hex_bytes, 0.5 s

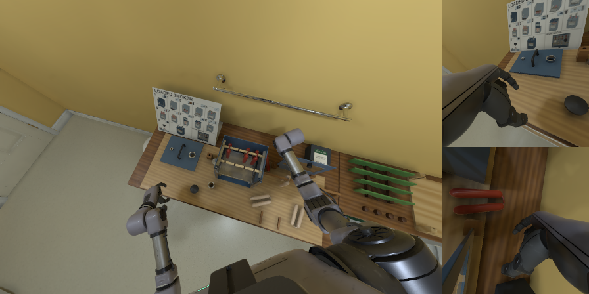R 390 845 297, 54 79 -29, -47 57 67, 47, tips 15 4 125, 24 88 126, 5 43 74, -11 40 66, -27 37 59. L -291 809 56, 25 96 11, 45 -1 -89, 36, tips 15 -11 124, 24 -81 126, 5 -43 74, -11 -40 66, -27 -38 59. Base. Camera 935, 0 93 36, 100 0 0

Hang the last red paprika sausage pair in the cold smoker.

96999B79661AA174FC8318008008008008008008008008008008008008008008008008008008008008009FE800800800800800800800800800800800800800800800800800800
